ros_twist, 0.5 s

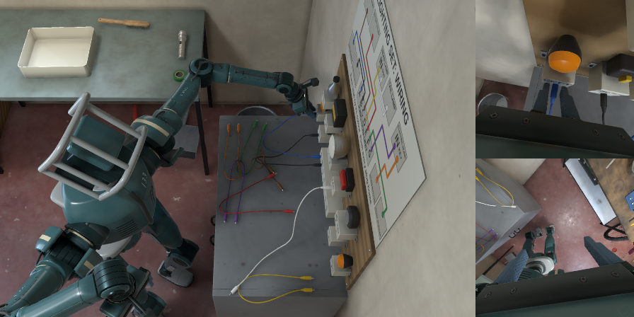R 323 -252 1340, 0 0 -100, 0 -100 0, 110. L 406 715 1014, 52 26 -81, 45 -89 0, 22. Base. Camera 671 -365 2421, -26 46 -85, 88 47 -1

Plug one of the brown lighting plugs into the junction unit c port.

right_twist: {linear: {x: 0.000, y: 0.000, z: 0.000}, angular: {x: 0.00, y: 0.00, z: 0.00}}
right_gripper: {position: 0.110}
left_twist: {linear: {x: -0.054, y: -0.051, z: 0.058}, angular: {x: 0.00, y: 0.01, z: -0.10}}
left_gripper: {position: 0.022}
cmd_vel: {linear: {x: -0.001, y: 0.000}, angular: {z: 0.001}}
